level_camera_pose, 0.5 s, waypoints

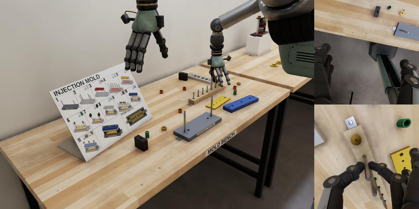R 319 581 1450, 3 100 -6, 45 -7 -89, 5, tips 0 -13 144, 23 84 142, 0 10 146, -23 78 145. L -31 242 794, 0 100 0, 62 0 78, 126, tips 0 76 145, 23 -74 147, 0 -74 147, -23 -74 147. Base. Camera 655, -2 45 89, 100 4 0
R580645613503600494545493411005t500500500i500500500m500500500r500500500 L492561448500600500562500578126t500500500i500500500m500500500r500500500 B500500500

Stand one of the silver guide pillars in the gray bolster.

R580641612503600494545493411000t500507497i500494502m500489495r500499500
